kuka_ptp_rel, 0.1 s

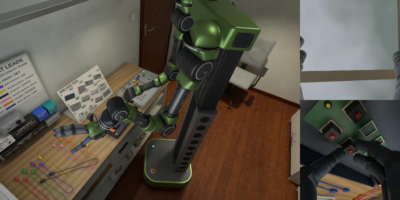R joints -18 -5 75 -31 -49 -80, 464 -104 38, 19 35 -92, -53 82 21, 12, tips 0 -15 145, 12 15 147, -12 12 146. L joints 29 9 132 0 -98 0, 565 488 564, 87 48 -13, -11 -6 -99, 126, tips 0 75 145, 12 -74 147, -12 -74 147. Torso joints 825. Base. Camera 277 833 1184, -3 -70 -72, -100 -3 7

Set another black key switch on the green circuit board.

R: PTP_REL {A1 -0.01, A2 -0.34, A3 1.20, A4 0.36, A5 -0.73, A6 -0.56}
R: GRIP(17.4)
R: SET_middle({middle_x 0.0, middle_y 1.2, middle_z 0.0})
